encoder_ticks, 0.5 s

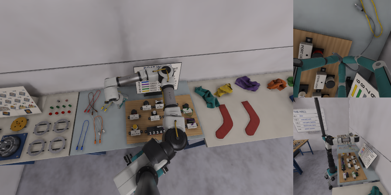R joints 95 38 -96 107 -103 92 -67, 508 -137 194, 20 -19 -96, 69 -67 28, 9, tips 0 -15 199, 7 4 201, -7 4 201. Torso joints 458. Base. Camera 34 -51 1112, 38 -27 -89, -58 -81 0
3128,2480,952,3263,877,3094,1284,9,0,-15,199,7,4,201,-7,4,201,458,0,0,2048

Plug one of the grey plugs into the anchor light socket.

3129,2477,952,3262,877,3095,1286,0,0,-16,199,-3,3,198,3,3,198,458,-23,49,1889
